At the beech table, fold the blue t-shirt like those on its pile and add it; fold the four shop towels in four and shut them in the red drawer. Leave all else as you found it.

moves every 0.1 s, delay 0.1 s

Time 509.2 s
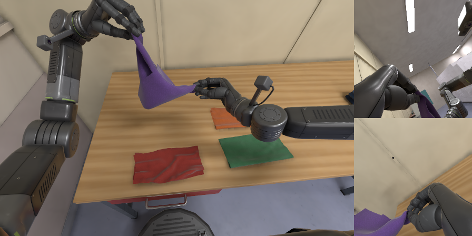C550 R516578345407521531531500595000t515546622i520558625m504556625r488552621l472553609e623549285 L475536342587537468465593512000t515458625i520446627m505456623r488453622l472451609e421583300 E494549

hold
hold
hold
hold
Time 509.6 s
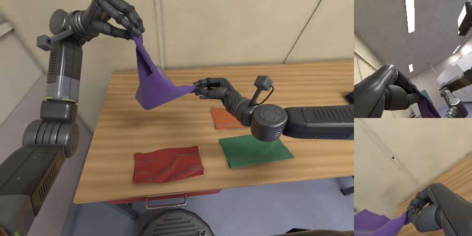C550 R516578345407521531531500595000t515546622i520558625m504556625r488552621l472553609e623549285 L475536342587537468465593512000t515458625i520446627m505456623r488453622l472451609e421583300 E494549

hold
hold
hold
hold
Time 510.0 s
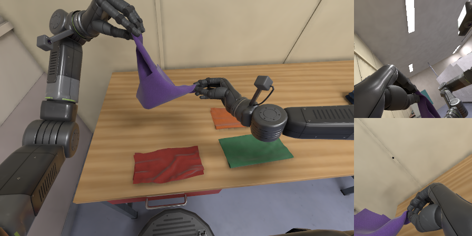C550 R516578345407521531531500595000t515546622i520558625m504556625r488552621l472553609e623549285 L475536342587537468465593512000t515458625i520446627m505456623r488453622l472451609e421583300 E494549

hold
hold
hold
hold
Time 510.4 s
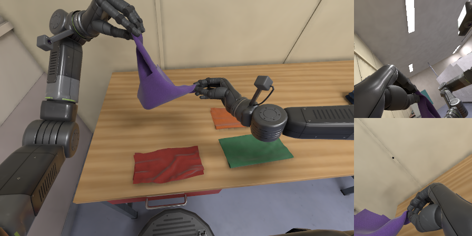C550 R516578345407521531531500595000t515546622i520558625m504556625r488552621l472553609e623549285 L475536342587537468465593512000t515458625i520446627m505456623r488453622l472451609e421583300 E494549

hold
hold
hold
hold
